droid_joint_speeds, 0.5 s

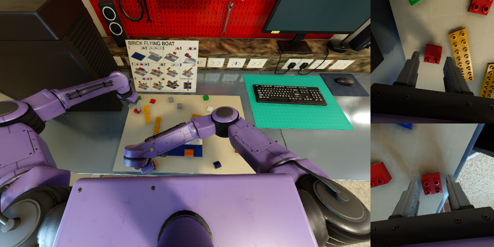R joints 66 -14 76 95 35 103 145, 215 167 36, 0 -1 -100, -90 -43 1, 48. L joints 90 50 69 86 -66 -81 -139, 546 291 61, 0 0 -100, -32 -95 0, 43. Torso joints 838. Base. Head -1 63. Camera 113 -1 684, 45 -1 -89, -2 -100 0

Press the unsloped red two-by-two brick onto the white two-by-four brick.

[-0.01, 0.00, 0.00, -0.01, 0.00, 0.00, 0.00, 0.91, 0.00, 0.00, 0.00, 0.00, 0.00, 0.00, 0.00, 0.54, 0.000, 0.000, 0.000, 0.000, 0.00, 0.00]
